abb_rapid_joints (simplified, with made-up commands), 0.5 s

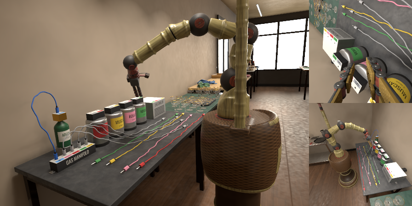R joints -18 -14 76 57 -49 65 15, 633 -5 1059, 29 -63 -72, -32 64 -69, 28. Torso joints 208. Base. Camera -141 1105 1265, 50 -84 -21, -87 -50 -6
MoveAbsJ [-17.9,-13.8,75.9,56.8,-49.4,65.2,15.4], v10, fine, tool0;
g_MoveTo 27.7;
Set_torso [208.2];
Set_base [0.0,0.0,0.0];

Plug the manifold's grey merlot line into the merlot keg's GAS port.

MoveAbsJ [-1.8,-8.9,73.0,51.6,-35.9,63.6,29.0], v300, fine, tool0;
